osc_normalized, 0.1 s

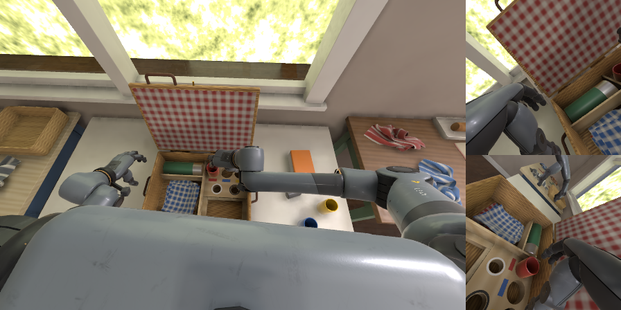R 390 69 942, 20 -4 -98, 23 97 0, 86, tips 16 -4 124, 28 98 125, 6 98 125, -13 40 66. L 323 393 980, 10 0 -99, -99 -5 -10, 76, tips 17 -1 123, 28 -92 125, 6 -93 124, -17 -93 121. Base. Head 6 63. Camera 113 5 1600, 45 5 -89, 10 -99 0

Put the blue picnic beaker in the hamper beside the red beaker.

[-0.033, -0.099, 0.018, 0.002, -0.001, -0.039, -0.83, 0.000, 0.000, 0.000, 0.000, 0.000, 0.000, 0.000, 0.000, 0.000, 0.000, 0.000, 0.000, 0.000, 0.000, 0.000, 0.000, 0.000, 0.000, -0.58, 0.000, 0.000, 0.000, 0.000, 0.000, 0.000, 0.000, 0.000, 0.000, 0.000, 0.000, 0.000, 0.000, 0.000, 0.000, 0.000, 0.000]
